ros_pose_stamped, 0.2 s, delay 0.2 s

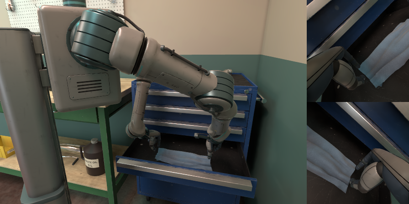R 587 -24 77, 0 5 -100, 67 74 4, 13, tips 15 25 122, 15 70 123, 6 36 87, -8 31 78, -18 33 71. L 398 184 60, 20 6 -98, -87 -45 -21, 8, tips 14 -29 122, 15 -67 123, 6 -37 87, -8 -32 78, -18 -32 70. Camera -15 -597 606, 43 85 -30, 89 -46 -2
right_pose: {position: {x: 0.5868, y: -0.0238, z: 0.0771}, orientation: {x: -0.357, y: -0.934, z: -0.023, w: 0.009}}
right_gripper: {position: 0.0133}
right_thumb: {thumb_x: 0.0152, thumb_y: 0.0246, thumb_z: 0.1223}
right_index: {index_x: 0.0153, index_y: 0.0696, index_z: 0.1231}
right_middle: {middle_x: 0.0060, middle_y: 0.0362, middle_z: 0.0867}
right_ring: {ring_x: -0.0085, ring_y: 0.0312, ring_z: 0.0784}
right_little: {little_x: -0.0185, little_y: 0.0326, little_z: 0.0706}
left_pose: {position: {x: 0.3981, y: 0.1836, z: 0.0597}, orientation: {x: -0.848, y: 0.519, z: -0.069, w: 0.079}}
left_gripper: {position: 0.0082}
left_thumb: {thumb_x: 0.0145, thumb_y: -0.0285, thumb_z: 0.1222}
left_index: {index_x: 0.0154, index_y: -0.0668, index_z: 0.1226}
left_middle: {middle_x: 0.0062, middle_y: -0.0366, middle_z: 0.0870}
left_ring: {ring_x: -0.0084, ring_y: -0.0315, ring_z: 0.0781}
left_little: {little_x: -0.0183, little_y: -0.0324, little_z: 0.0703}

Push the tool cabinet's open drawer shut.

right_gripper: {position: 0.0136}
right_thumb: {thumb_x: 0.0154, thumb_y: 0.0240, thumb_z: 0.1220}
right_index: {index_x: 0.0154, index_y: 0.0699, index_z: 0.1224}
right_middle: {middle_x: 0.0060, middle_y: 0.0358, middle_z: 0.0862}
right_ring: {ring_x: -0.0085, ring_y: 0.0311, ring_z: 0.0781}
right_little: {little_x: -0.0181, little_y: 0.0329, little_z: 0.0711}
left_pose: {position: {x: 0.3928, y: 0.1916, z: 0.0592}, orientation: {x: -0.770, y: 0.619, z: -0.111, w: 0.110}}
left_gripper: {position: 0.0085}
left_thumb: {thumb_x: 0.0149, thumb_y: -0.0293, thumb_z: 0.1222}
left_index: {index_x: 0.0149, index_y: -0.0673, index_z: 0.1230}
left_middle: {middle_x: 0.0062, middle_y: -0.0366, middle_z: 0.0871}
left_ring: {ring_x: -0.0084, ring_y: -0.0314, ring_z: 0.0776}
left_little: {little_x: -0.0180, little_y: -0.0328, little_z: 0.0710}
